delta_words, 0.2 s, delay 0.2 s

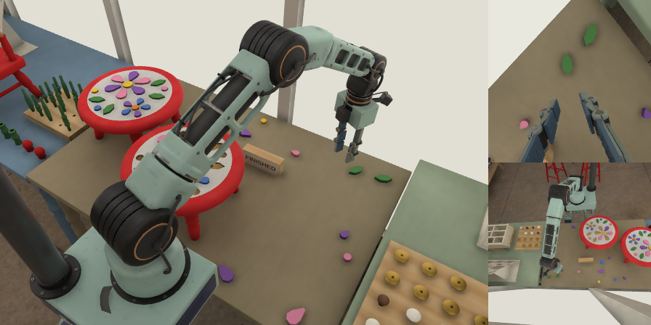R 279 804 804, -1 100 -1, 48 0 -88, 38. Base. Camera 917, -1 73 69, 100 1 0

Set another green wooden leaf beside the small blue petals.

R right 51 down 60 away 16 cw 6 B500500500
